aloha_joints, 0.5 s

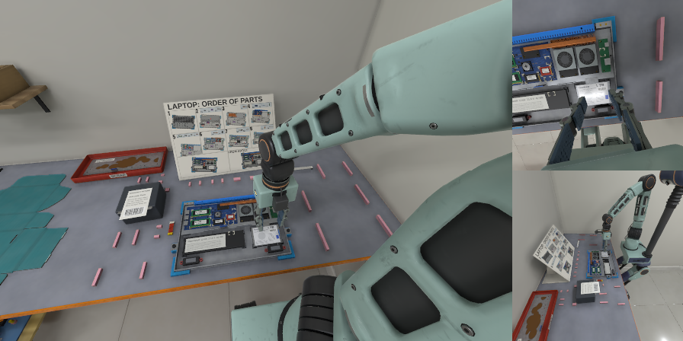R joints -65 -9 -54 140 -9 45 9, 301 37 873, 0 1 -100, 14 -99 -1, 52. Torso joints 243. Base. Camera 1 123 1384, 71 -10 -69, -14 -99 0
[-1.129, -0.149, -0.950, 2.452, -0.157, 0.781, 0.160, 0.37, 0.243, 0.000, 0.000, 0.000]

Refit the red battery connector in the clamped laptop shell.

[-1.255, 0.009, -0.865, 2.357, 0.000, 0.767, -0.112, 0.41, 0.243, 0.000, 0.000, 0.000]
